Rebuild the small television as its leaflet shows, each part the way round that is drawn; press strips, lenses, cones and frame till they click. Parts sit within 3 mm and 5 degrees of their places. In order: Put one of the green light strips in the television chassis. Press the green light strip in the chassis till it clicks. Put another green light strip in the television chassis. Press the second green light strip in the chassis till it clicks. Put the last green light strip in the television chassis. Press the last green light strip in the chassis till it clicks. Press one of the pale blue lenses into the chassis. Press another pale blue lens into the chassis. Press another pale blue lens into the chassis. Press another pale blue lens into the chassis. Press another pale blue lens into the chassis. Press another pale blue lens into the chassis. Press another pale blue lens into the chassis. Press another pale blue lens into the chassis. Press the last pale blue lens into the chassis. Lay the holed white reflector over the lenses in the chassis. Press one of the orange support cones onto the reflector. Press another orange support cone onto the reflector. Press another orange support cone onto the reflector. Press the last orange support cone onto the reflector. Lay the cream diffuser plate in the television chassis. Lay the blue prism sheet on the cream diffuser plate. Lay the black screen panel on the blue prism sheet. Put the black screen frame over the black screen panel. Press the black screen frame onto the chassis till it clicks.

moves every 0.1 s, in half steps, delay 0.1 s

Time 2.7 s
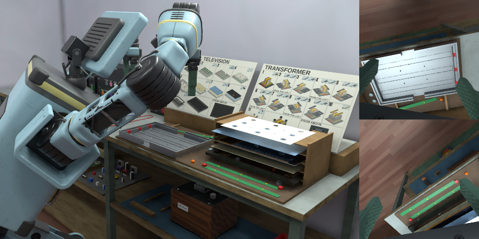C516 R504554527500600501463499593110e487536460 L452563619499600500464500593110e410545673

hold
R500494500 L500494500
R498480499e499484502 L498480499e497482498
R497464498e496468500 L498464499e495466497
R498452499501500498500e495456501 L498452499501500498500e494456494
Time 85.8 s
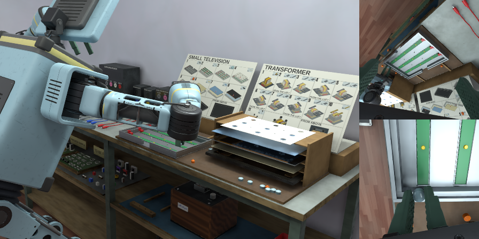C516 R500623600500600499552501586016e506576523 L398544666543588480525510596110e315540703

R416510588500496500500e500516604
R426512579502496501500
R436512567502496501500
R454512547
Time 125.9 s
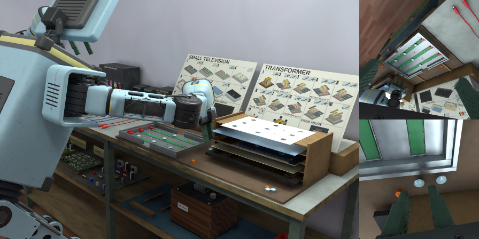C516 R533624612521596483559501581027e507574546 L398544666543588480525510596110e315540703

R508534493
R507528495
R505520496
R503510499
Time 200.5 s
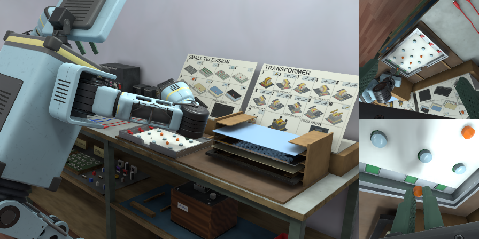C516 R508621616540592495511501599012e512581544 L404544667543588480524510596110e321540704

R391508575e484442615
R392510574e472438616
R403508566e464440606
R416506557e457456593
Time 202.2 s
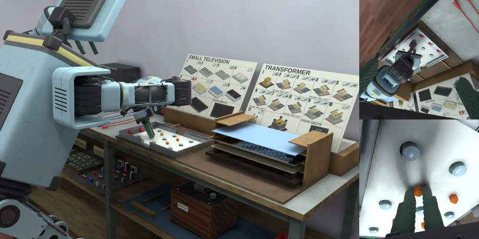C516 R473629640540592495511501599012e501567584 L403544667543588480524510596110e321540704

R500526500
R502528501
hold
hold
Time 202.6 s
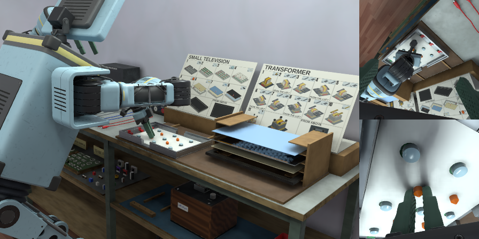C516 R473630640541591495511500599012e500567585 L403544667543588480524510596110e321540704

hold
R502512501
R502500501499500502510
R502498501499500502508
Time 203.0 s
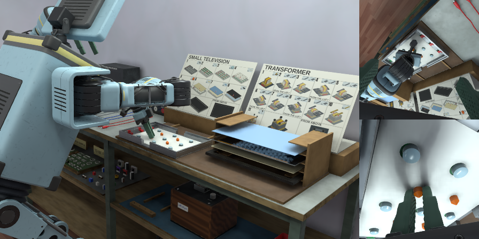C516 R473630640541591495511501599012e500568585 L403544667543588480524510596110e321540704

hold
R498498499
R498494499
R500474500e503478499
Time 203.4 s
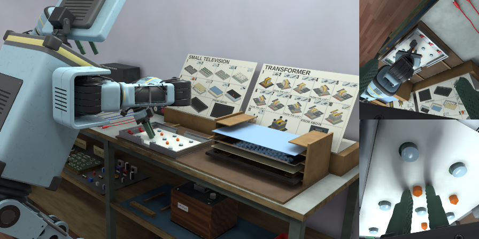C516 R473629640540592494511501599020e500567585 L403544667543588480524510596110e321540704

R500454500e503464499
R500448500e500456500
R500456500e497450501
R500476500
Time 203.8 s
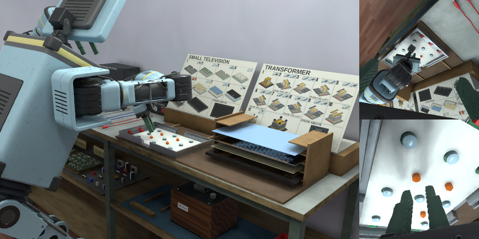C516 R473621640540592495511501599020e501561585 L403544667543588480524510596110e321540704

hold
hold
hold
B499500500
B493499500
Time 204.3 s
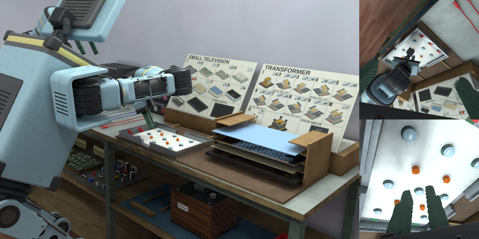C516 R473618640540592494511501599020e500557585 L404544667543588480524510596110e321540704

B481497500
B468494501
B456492501
B447491501
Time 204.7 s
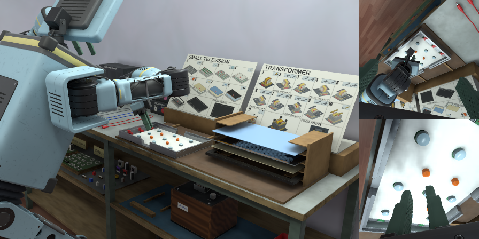C516 R469619635540592494511502599020e496557579 L400544662543588480524510596110e317540698

B441490501
B439489501
B439490501
B442490501
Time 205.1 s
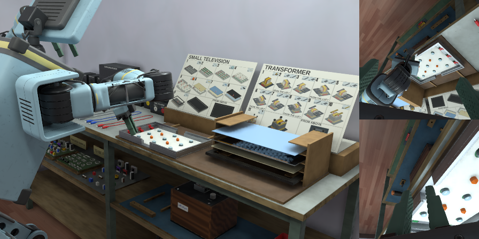C516 R454618614540591495511501599020e482557558 L385544641543588480524510597110e302540677

B449491501
B458493500
B469495500
B481497500
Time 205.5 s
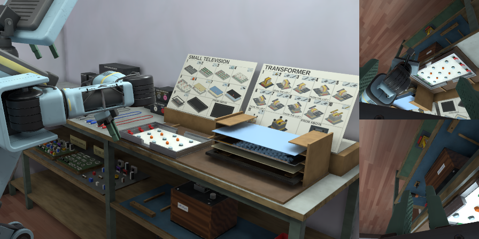C516 R440618593540591495511501599020e467557537 L370544619543588481524510597110e287540655

hold
hold
hold
hold
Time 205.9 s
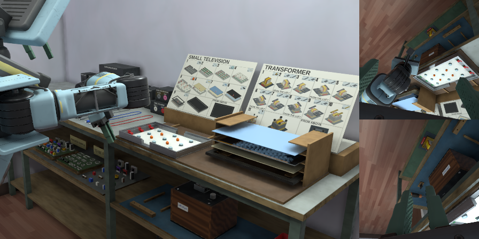C516 R439619591540591495511501599020e466557535 L369544618543588480524510597110e287540654

hold
hold
hold
R528498488490486501494 L525510505498496503460
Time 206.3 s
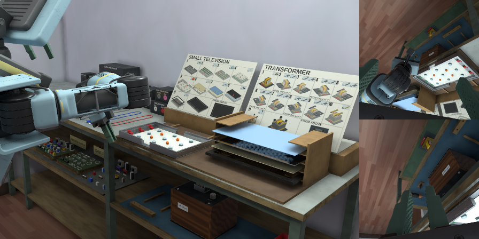C516 R438618591540591495511501599020e466557535 L369544617543588480524510597110e287540654

R558496476479472500500 L550520510496490507460
R585496466470462499500 L571528514494488510460
R598494460464456498500 L576532517491486511460
R603492458462452498500e523478449 L578534518491486511460
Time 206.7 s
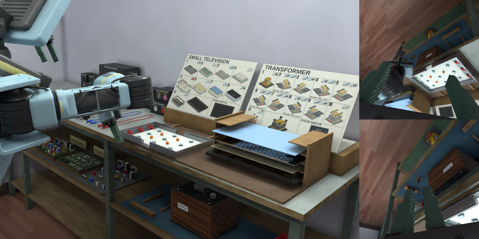C516 R452618585542590489488518598014e472555526 L380548620539590480516515598064e298540656

R603492458463450497500e519478451 L576532517493486512460
R605490459465450493500e518478450 L577532515494484510460
R605490459465450489500 L579530516494484510472
R604490461466450483500 L579530516491486511500e568494491
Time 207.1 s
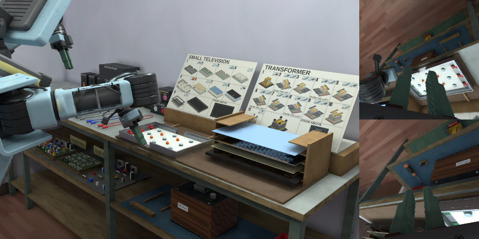C516 R475616576551584482456543579014e475550515 L397555623534592479503521598007e314539656

R604490465470448480500 L579532516491486511500e567496488
R603488467472448477500 L576532517494484510500
R601488466475450471500 L577532515494484510500
R599488470478450471500e509486433 L579532516494486510500
